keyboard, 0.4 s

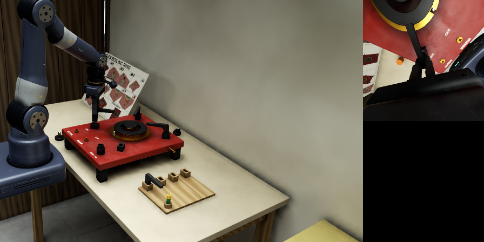R -299 698 1598, -1 100 0, -12 0 -99, 12. Base. Camera 870, 4 41 91, 100 -9 0

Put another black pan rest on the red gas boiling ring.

> d1 f11 x12
